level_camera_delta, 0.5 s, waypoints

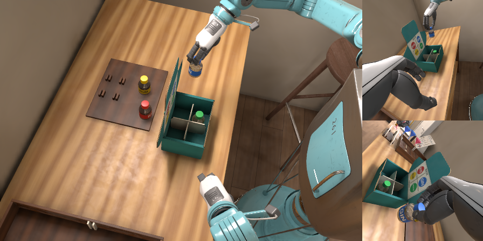R 113 806 702, -22 97 -3, -65 -17 -74, 17, tips 16 29 124, 21 61 125, 4 62 125. L 152 794 263, 29 94 18, 53 0 -85, 57, tips 15 -11 125, 21 -83 126, 4 -83 125. Base. Camera 997, 6 86 51, 100 -7 0

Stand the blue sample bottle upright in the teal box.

R463535385499485500486t500515496i500492497m501494497 L500500500500500500501t500500500i500500500m500500500 B500500500
